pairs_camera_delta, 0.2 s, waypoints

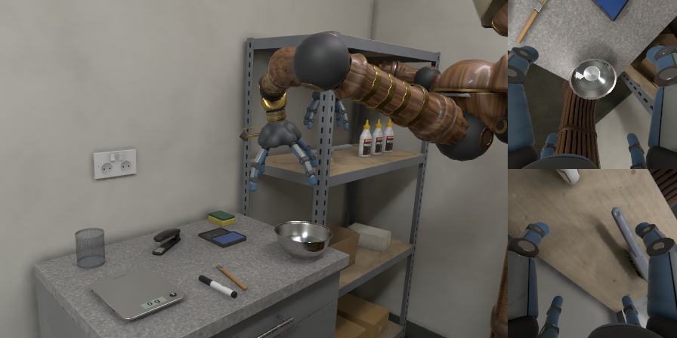R 323 -203 1798, -3 98 21, -72 12 -69, 195, tips 0 -110 179, 109 0 179, 0 109 179, -109 0 179. L 98 24 1244, 16 95 27, -57 -14 81, 195, tips 0 124 170, 124 0 170, 0 -123 170, -123 0 170. Camera 1417, 3 -98 -21

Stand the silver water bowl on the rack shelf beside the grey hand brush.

R: position x=+0 y=+0 z=+0 rotation rx=+0.0 ry=-0.1 rz=+0.1 | L: position x=+9 y=+20 z=+7 rotation rx=+0.1 ry=-7.9 rz=-3.5 thumb thumb_x=+0 thumb_y=+0 thumb_z=+0 index index_x=+0 index_y=+0 index_z=+0 middle middle_x=+0 middle_y=+0 middle_z=+0 ring ring_x=+0 ring_y=+0 ring_z=+0
